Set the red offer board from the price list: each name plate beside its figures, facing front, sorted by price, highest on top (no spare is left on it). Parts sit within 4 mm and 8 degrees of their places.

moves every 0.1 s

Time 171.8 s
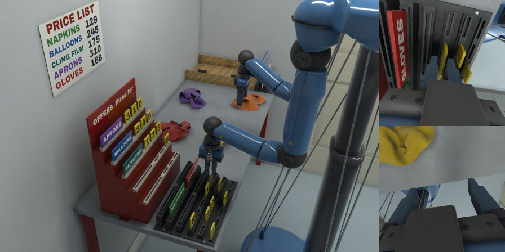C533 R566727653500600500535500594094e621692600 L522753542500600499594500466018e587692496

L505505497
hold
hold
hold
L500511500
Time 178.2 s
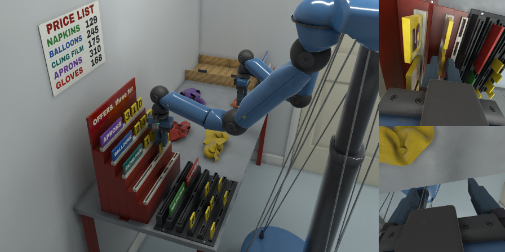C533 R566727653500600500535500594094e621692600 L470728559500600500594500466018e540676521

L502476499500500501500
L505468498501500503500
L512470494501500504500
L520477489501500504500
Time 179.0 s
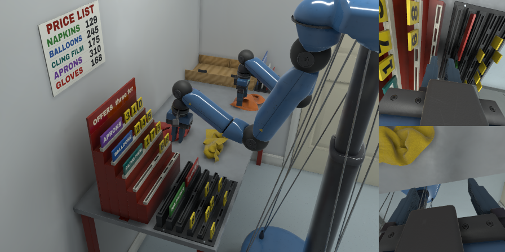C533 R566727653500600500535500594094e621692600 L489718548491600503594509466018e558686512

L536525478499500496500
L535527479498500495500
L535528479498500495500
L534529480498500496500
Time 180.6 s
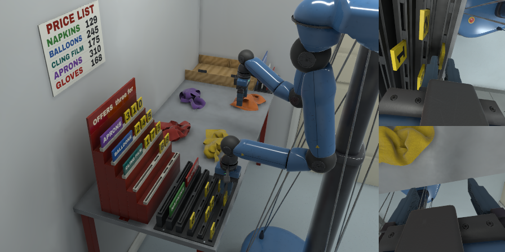C533 R566727653500600500535500594094e621692600 L537760520499600500594501466018e608689486

hold
hold
L500511500500499499500
L500520499
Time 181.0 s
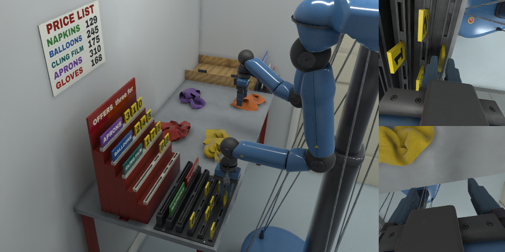C533 R566727653500600500535500594094e621692600 L537763520500600500594500466018e608689486

L500515499
L499507500
hold
hold
L501499500500500500482
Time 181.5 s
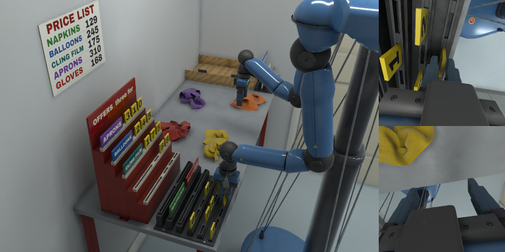C533 R566727653500600500535500594094e621692600 L536766520500600500594500467018e607689487

hold
L500500500
hold
hold
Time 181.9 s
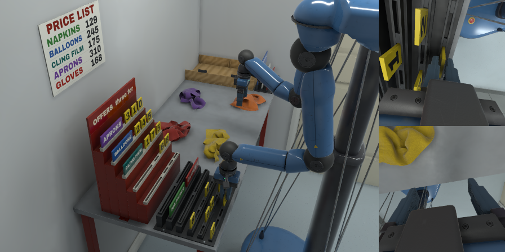C533 R566727653500600500535500594094e621692600 L536766520500600500594500466007e607689487

hold
L500499500
L500492500
L500484501
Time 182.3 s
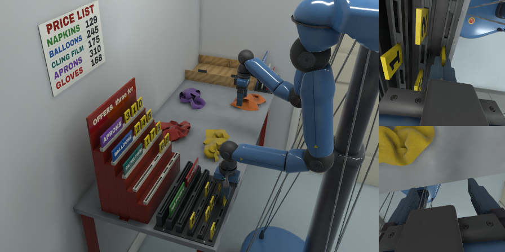C533 R566727653500600500535500594094e621692600 L536765520500600500594500467005e607689487

L495471503
L488460505
L477457508
L469459511
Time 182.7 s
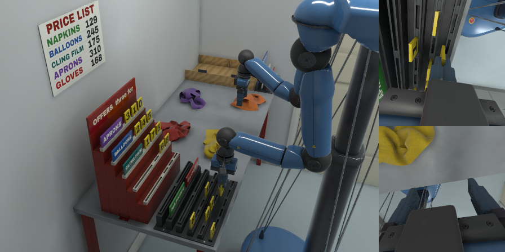C533 R566727653500600500535500594094e621692600 L531749522500600500594500467005e603690489

L463462513
L460466515
L458469516
L456471516500500501500
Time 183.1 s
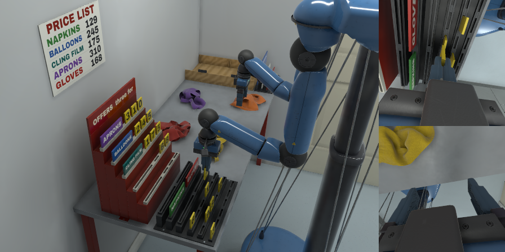C533 R566727653500600500535500594094e621692600 L514734529500600500594500467005e585692497

L455474516501501503500
L454476517502501505500
L452478517502500504500
L452481517
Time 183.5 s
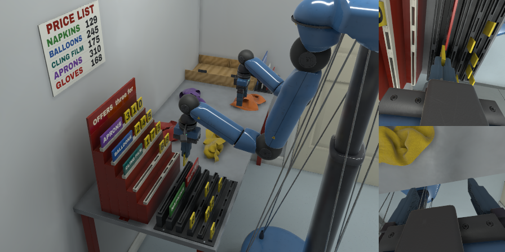C533 R566727653500600500535500594094e621692600 L493723536495600502594505466005e565689505

L451486518499500500500
L452491518499500498500
L456500516499500497500
L462508514499500497500
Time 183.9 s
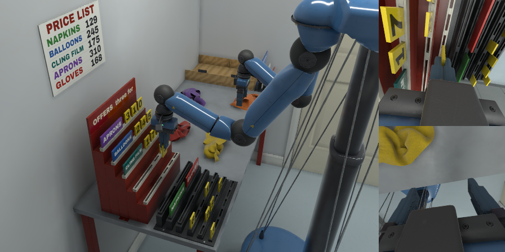C533 R566727653500600500535500594094e621692600 L472719544499600500594501466005e544680514

L477513508
L491513503
L498509500
hold
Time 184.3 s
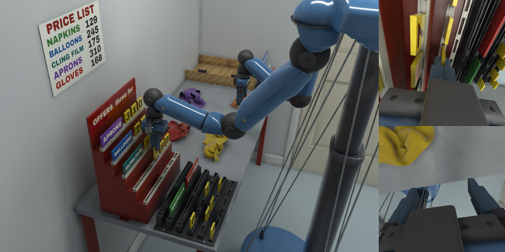C533 R566727653500600500535500594094e621692600 L465724546500600500594500466005e539676516

hold
hold
hold
L500502500
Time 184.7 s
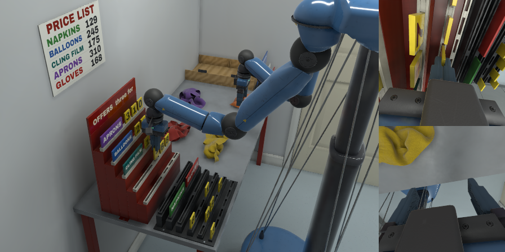C533 R566727653500600500535500594094e621692600 L465724546500600500594500466005e539676516

L501505500
L501505500
L501505500
L500505500
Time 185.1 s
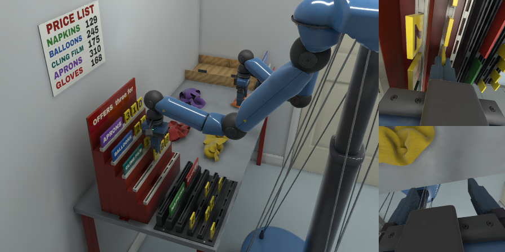C533 R566727653500600500535500594094e621692600 L465727546500600500594500466005e539677516

L500506500
L500505500
L500505500
L501504500
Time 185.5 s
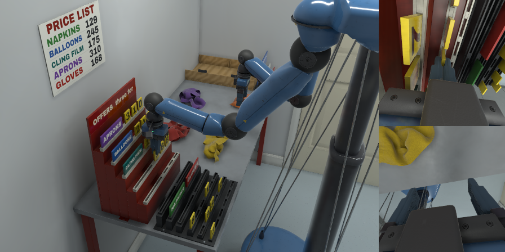C533 R566727653500600500535500594094e621692600 L465729546500600500594500466005e539677516

hold
hold
L500500500500500500513
hold
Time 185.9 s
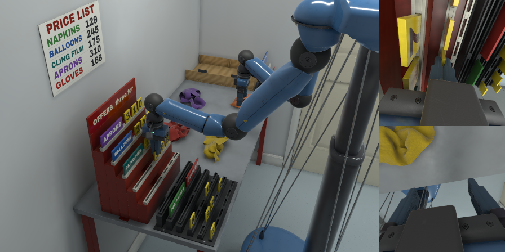C533 R566727653500600500535500594094e621692600 L465730546500600500594500466005e539677516

hold
hold
hold
L500496500
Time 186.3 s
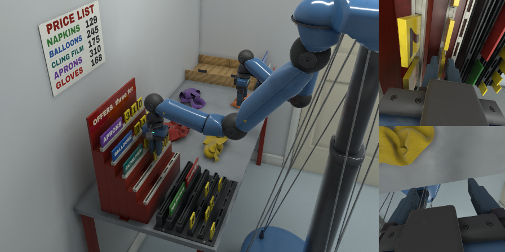C533 R566727653500600500535500594094e621692600 L465730546500600500594500466018e539677516

L500490500
L501480500
L503470499
L508472499
